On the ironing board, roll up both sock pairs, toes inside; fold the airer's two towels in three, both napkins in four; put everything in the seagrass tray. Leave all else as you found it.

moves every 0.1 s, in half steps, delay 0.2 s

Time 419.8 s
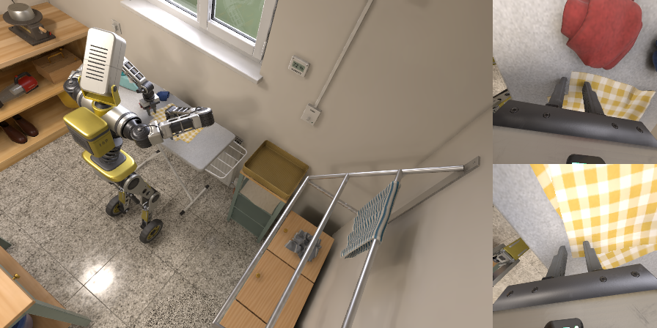C554 R447832520502600502572497570031e494739480 L404832565502600502572497569031e347736583

R500506500 L500506500
R501504502500500500494 L504502502502500499496
R504504502500500500496 L505502504
R505504504500500500494 L504502502500500500496
L505502504
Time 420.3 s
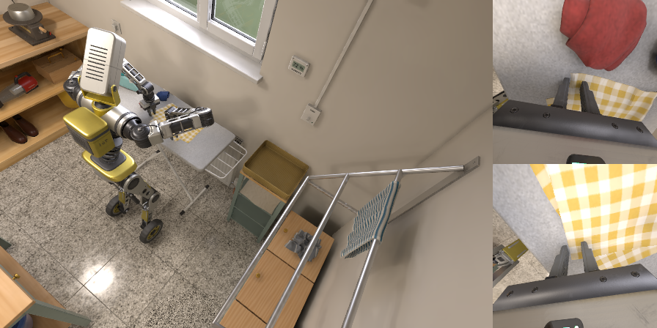C554 R447833521503600503572496569022e493740481 L404834565502600503572496569021e346740584

R504504502498500501495 L503502505500500500496
R505504504 L503502505
R505504504500500500496 L503502505500500500496
R509504506 L507502507
R509502506500500500497 L509502509500500500497
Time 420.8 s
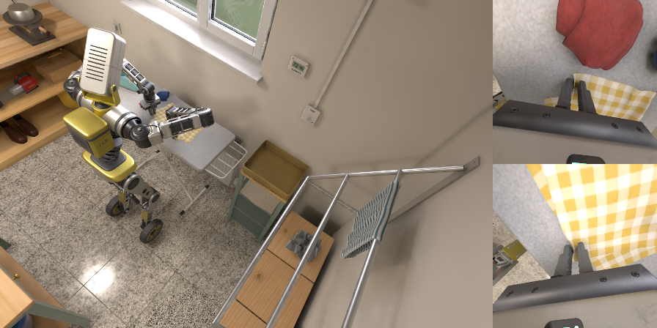C554 R448833521502600503572497569008e493740481 L405834566503600503572496569007e346740584

hold
R505504504500502500497
hold
L501502502500500500497
R501500502498500501504 L501500502
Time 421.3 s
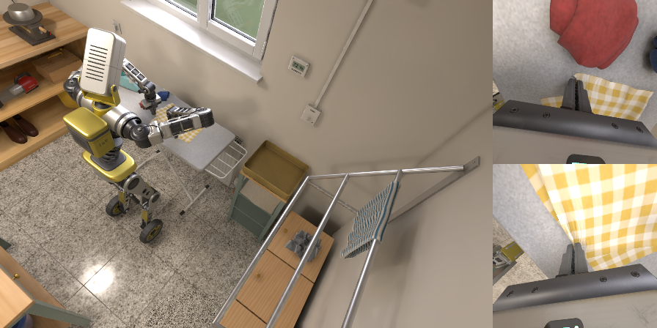C554 R449833522502600503572496569002e494740480 L406833567503600503572496569003e347740584

R506488505 L506486505
R511472509500502500500 L511470512500502500504
R515458511 L512456514
R515450511500498497500 L512450511500500500500
R516444516 L511444509502498499500
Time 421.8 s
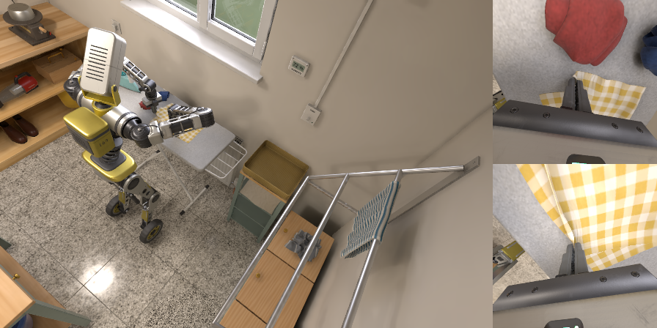C554 R451829524502600502573497568003e494739479 L408829569503600503573496569003e346739584

R516440516502496499500 L511442509502496499500
R516436513503496498500 L510436508502496499500
R515434511503496498500e497462478 L509432506503494498500
R512430511502494496500 L506430501502494496500
R511428509502494496500 L500430497500494497500e485460489
